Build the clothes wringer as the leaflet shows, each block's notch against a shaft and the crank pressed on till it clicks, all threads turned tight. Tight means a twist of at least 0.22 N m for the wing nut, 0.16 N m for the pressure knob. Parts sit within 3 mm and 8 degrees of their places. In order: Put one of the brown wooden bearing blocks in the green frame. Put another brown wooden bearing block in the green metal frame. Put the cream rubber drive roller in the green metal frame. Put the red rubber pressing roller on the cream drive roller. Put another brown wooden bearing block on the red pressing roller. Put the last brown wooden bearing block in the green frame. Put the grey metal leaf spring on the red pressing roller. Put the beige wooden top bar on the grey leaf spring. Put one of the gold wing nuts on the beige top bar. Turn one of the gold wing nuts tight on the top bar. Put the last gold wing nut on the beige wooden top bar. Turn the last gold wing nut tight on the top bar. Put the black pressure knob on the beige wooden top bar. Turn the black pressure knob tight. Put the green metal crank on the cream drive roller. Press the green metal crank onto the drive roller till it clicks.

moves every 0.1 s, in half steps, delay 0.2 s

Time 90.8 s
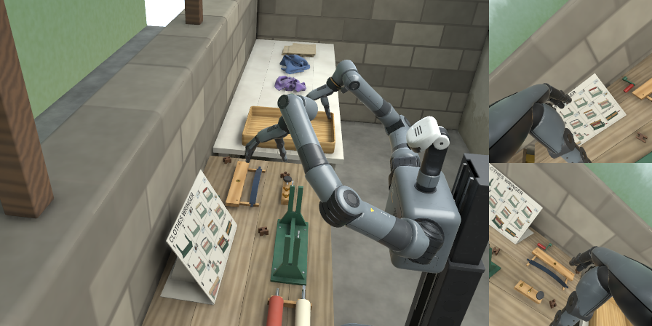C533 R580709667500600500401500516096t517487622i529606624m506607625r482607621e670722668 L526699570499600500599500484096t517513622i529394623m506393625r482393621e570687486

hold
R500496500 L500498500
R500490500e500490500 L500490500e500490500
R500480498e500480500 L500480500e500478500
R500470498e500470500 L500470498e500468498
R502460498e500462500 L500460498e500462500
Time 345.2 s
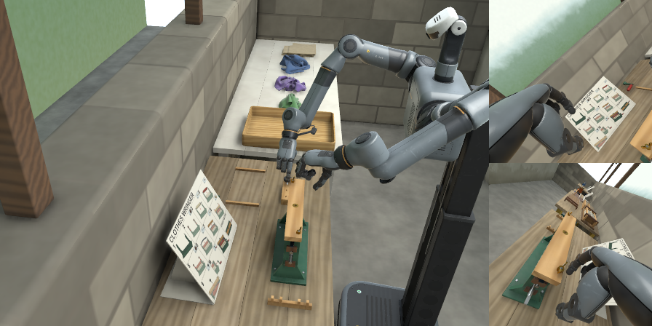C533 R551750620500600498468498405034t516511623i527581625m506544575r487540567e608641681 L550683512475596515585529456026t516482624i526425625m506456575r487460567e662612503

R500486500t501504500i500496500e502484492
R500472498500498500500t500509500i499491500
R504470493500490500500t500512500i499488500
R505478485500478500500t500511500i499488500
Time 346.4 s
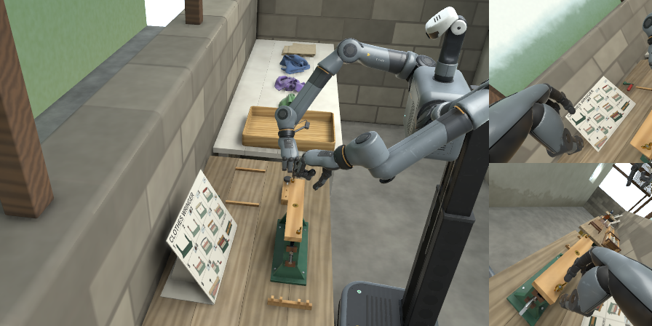C533 R554744611503600496509496400009t517527623i525563624m506544573r487540566e606642674 L550683512475596515585529456026t516482624i526425625m506456575r487460567e662611503

R500526500e497530506
R502520502e499520506
R502510500e500514508
Re500504502
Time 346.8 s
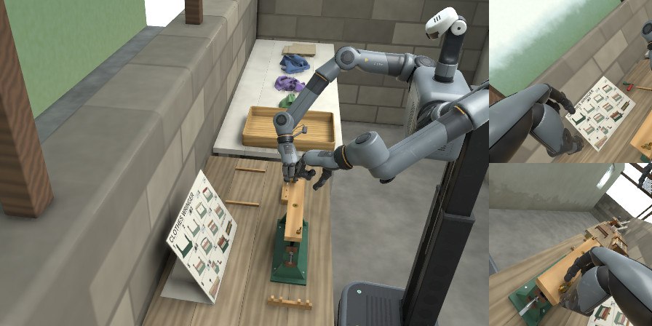C533 R554749610503600496515496401010t517527623i525565625m506544575r487540567e605650674 L550683511475596515585529456026t516482624i526425625m506456575r487460567e662612504

hold
hold
R500500498t500502500i500498500
R498500498t500503499i500497499e501508506
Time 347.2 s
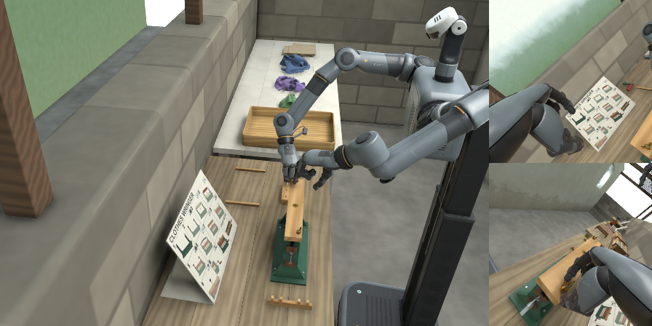C533 R554750610503600496515496401010t517527623i525565625m506544575r487540567e605651674 L550683511475596515585529456026t516482624i526425625m506456575r487460567e662611503

Rt501513497i499488496m500500498r500500498
R500500500t502523492i498478491m500500497r500500497
Rt500498501i501504501m500500501r500500501
Rt500499500i500500501m500500501r500500501
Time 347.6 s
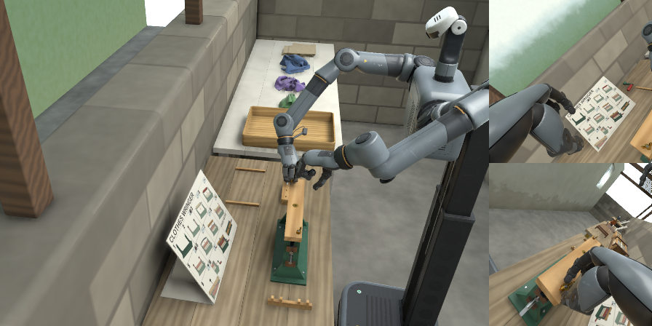C533 R554750610503600496515495401001t517534622i525559623m506544574r487540566e605652675 L550683512475596515585529456026t516482624i526425625m506456575r487460567e662611503

R500502500500502500500t501500500m500500499r500501500
R500502500500510500500t501504499i500496499r500500498e505498515
R500500502500518502500t501505499i500495498m500500497r500500497e507498528
R502498502500528500500t501506499i500494498m500500497r500500497 L500498500
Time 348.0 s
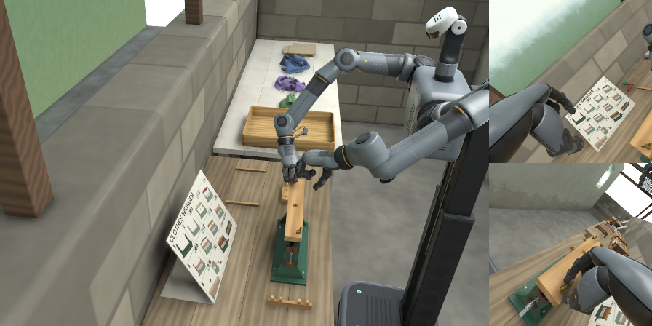C533 R554750609503600496513496401001t517534622i525560624m506544573r487541565e605652675 L550683512475596515585529456026t516482624i526425625m506456575r487460567e662611503

R502498502500534500500t501507499
R502500502500536500500i499493498m500500497r500501498
R500500502500536502500t502508498i500491497r500501498
R500500500500538502500t502506498i499493498m500500497r500500497
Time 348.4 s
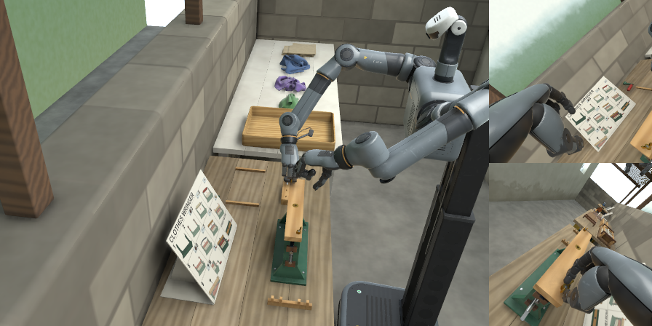C533 R554750610502600496491496400000t516536622i525559624m506544570r487541562e606651681 L550683511475596515585529456026t516482624i526425625m506456575r487460567e662611503

R500500500500538500500t502501500i500498500m500500497r500500497
R500500502498536500500t502500500i500499500m500501498r500500499
R500500502500536500500i500499500m500500501
R500502500500538500500r500500502
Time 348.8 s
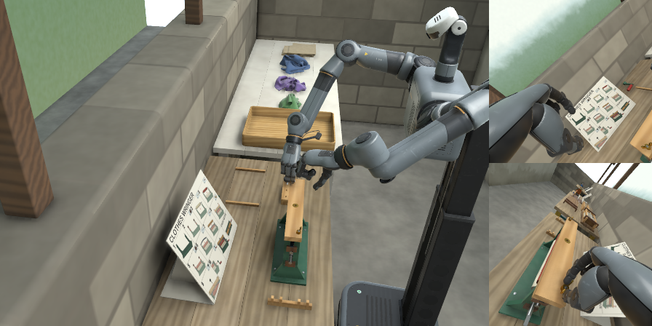C533 R555750610500600496464496407000t516535623i525559624m506544566r487541559e608648685 L550683511475596515585529456026t516482624i526425625m506456575r487460567e662612503

R500500500500538502500
R500500500500538502500m500500502r500500502
R500502500500536500500t501501500i500501500m500500502
R500500500500536500500m500500502r500499502
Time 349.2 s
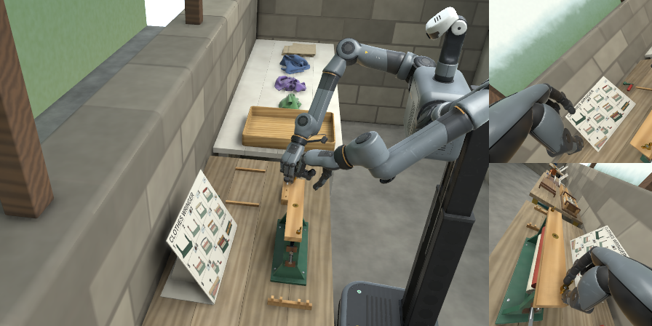C533 R555750610499600496440496420001t516534623i525559624m506544568r487541561e610648689 L550683511475596515585529456026t516482624i526425625m506456575r487460567e662612503

R500500500500536500500t501501500m500500502r500499502
R502500500500538500500t501500500m500500502
R502500498500538502500m500500502r500500502
R500502498500536502500m500500502
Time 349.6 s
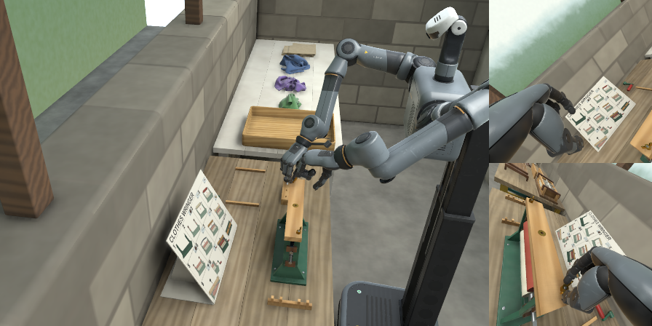C533 R555750611498600496420496440002t516533623i525559624m506544570r487540563e610649691 L550683511475596515585529456026t516482624i526425625m506456575r487460567e662611503

R500502498500536500500t501501500
R502500498500536500500t501502500i500499500
R502500498500536500500t501503500i500498500m500500499r500500499
R500502498500538500500m500500498e491506476
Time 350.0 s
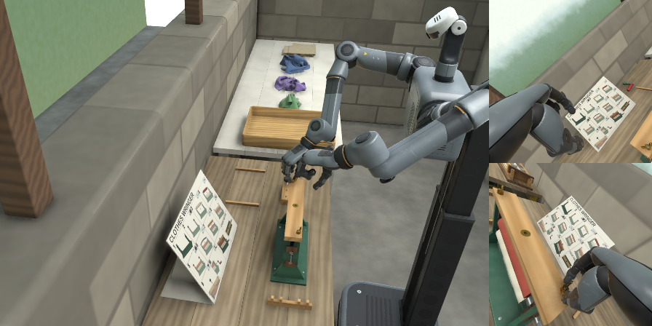C533 R555750611497600497407496464003t516532623i525560624m506544572r487541564e610652690 L550682512475596515585529456026t516482624i526425625m506456575r487460567e662611503

R501500496500538500500i500499500
R503500496500536500500t502502500
R501502496500536500500i500501500m500500501
R501502496502536500500t502501500
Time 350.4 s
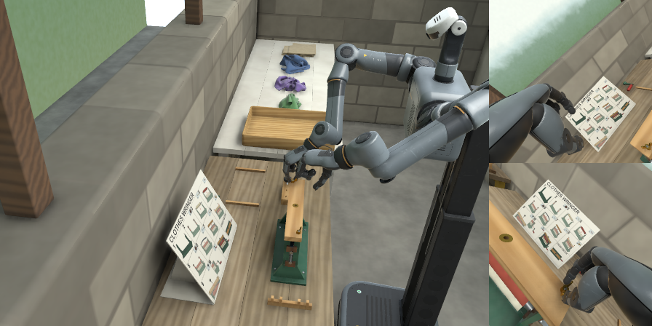C533 R555750611496600498400496492002t515533623i525559625m506544571r487541563e608653687 L550683512475596515585529456026t516482624i526425625m506456575r487460567e662612504

R501500496502538500500r500500501e490508467
R501500496500538500500m500500501
R501502496500534500500
R501502496500520500500m500500501r500500501
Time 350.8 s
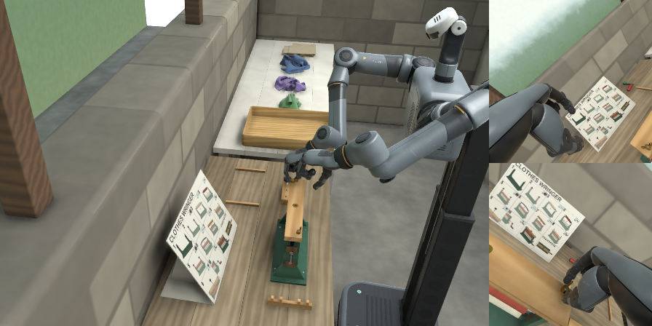C533 R556750611496600499402496520002t515533624i525560625m506544572r487541564e606655682 L550682512475596515585529456026t516482624i526425625m506456575r487460567e662612504

R499500496t502500500
hold
R499500496500500500500
hold
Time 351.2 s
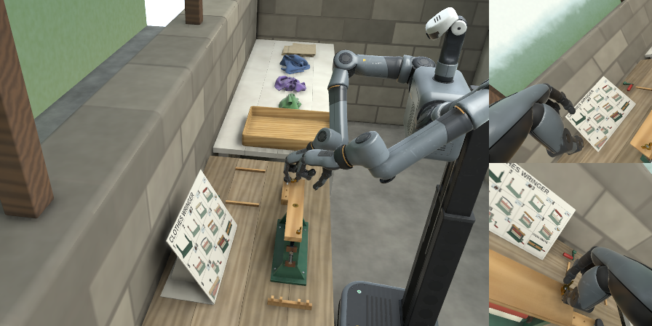C533 R556750611496600500405496532002t515533624i525560625m506544573r487541565e606657679 L550683512475596515585529456026t516482624i526425625m506456575r487460567e662612504

R499500496500502500500
R499500496500512500500t502501500
R499502496500524500500
R499502494500530500500m500500501e495512473
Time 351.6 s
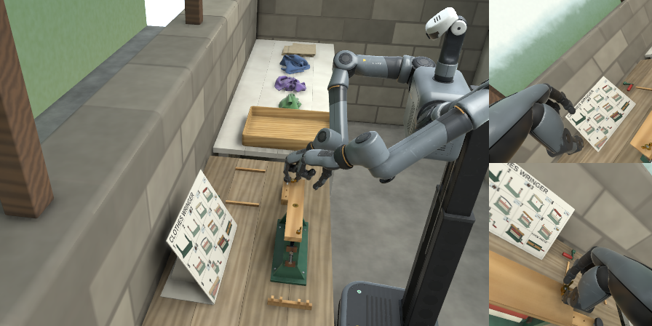C533 R556750611496600500406496534002t515533623i525560625m506544573r487541565e606658678 L550683512475596515585529456026t516482624i526425625m506456575r487460567e662612504

R501500494500532500500
R499500494500532500500
R499502494498532500500t502499500
R499500496500530502500t502500500e497510473
